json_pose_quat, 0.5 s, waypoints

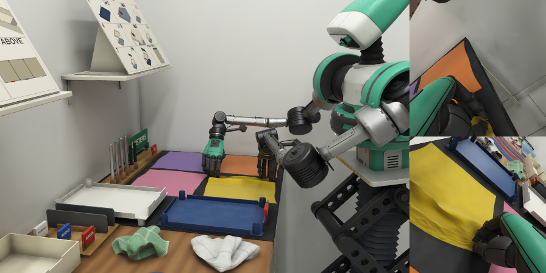R 454 -332 16, 1 0 -100, 26 96 0, 0, tips 16 56 122, 20 67 125, 3 63 124, -12 60 122, -28 62 109. L 254 -269 13, -1 -2 -100, 27 96 -2, 1, tips 15 -31 122, 21 -44 123, 5 -49 121, -13 -48 121, -28 -50 109. Base. Camera 583 1176 556, -5 -97 -25, -100 5 0
{"right": {"position": [0.454, -0.332, 0.016], "rotation": [0.003, 0.133, 0.991, 0.001], "gripper": 0.000, "thumb": [0.016, 0.056, 0.122], "index": [0.020, 0.067, 0.125], "middle": [0.003, 0.063, 0.124], "ring": [-0.012, 0.060, 0.122], "little": [-0.028, 0.062, 0.109]}, "left": {"position": [0.254, -0.269, 0.013], "rotation": [0.005, -0.137, -0.991, 0.009], "gripper": 0.001, "thumb": [0.015, -0.031, 0.122], "index": [0.021, -0.044, 0.123], "middle": [0.005, -0.049, 0.121], "ring": [-0.013, -0.048, 0.121], "little": [-0.028, -0.050, 0.109]}, "base": [0.000, 0.000, 0.000]}

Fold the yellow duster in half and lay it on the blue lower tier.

{"right": {"position": [0.454, -0.333, 0.013], "rotation": [0.001, 0.133, 0.991, 0.001], "thumb": [0.021, 0.087, 0.100], "index": [0.020, 0.044, 0.117], "middle": [0.004, 0.055, 0.120], "ring": [-0.012, 0.061, 0.122], "little": [-0.027, 0.063, 0.109]}, "left": {"position": [0.253, -0.270, 0.010], "rotation": [0.007, -0.137, -0.990, 0.012], "gripper": 0.000, "thumb": [0.020, -0.070, 0.105], "index": [0.018, -0.025, 0.113], "middle": [0.005, -0.037, 0.119], "ring": [-0.013, -0.047, 0.121], "little": [-0.028, -0.049, 0.109]}}
